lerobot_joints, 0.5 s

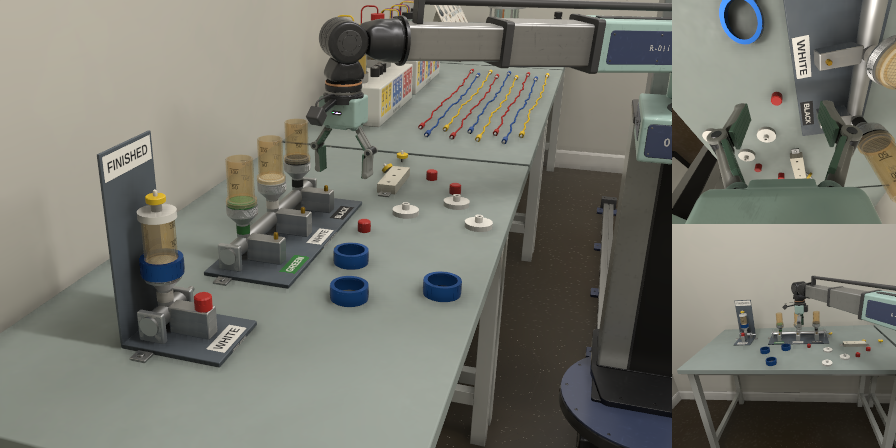R joints 55 93 154 157 0 -94 -47, 488 -632 132, 0 0 -100, -15 -99 0, 79. Torso joints 605. Base. Camera 1717 -230 560, -88 -30 -38, -32 95 0
{"j1.pos": 55.3, "j2.pos": 93.3, "j3.pos": 153.9, "j4.pos": 157.4, "j5.pos": 0.0, "j6.pos": -93.6, "j7.pos": -46.8, "grip.pos": 83, "t1.pos": 605.4, "forward.pos": 0.0, "left.pos": 0.0, "turn_left.pos": 0.0}

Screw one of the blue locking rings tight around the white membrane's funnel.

{"j1.pos": 48.2, "j2.pos": 88.1, "j3.pos": 164.6, "j4.pos": 168.0, "j5.pos": 0.3, "j6.pos": -88.1, "j7.pos": -86.2, "grip.pos": 83, "t1.pos": 605.4, "forward.pos": 0.2, "left.pos": 0.0, "turn_left.pos": 0.0}
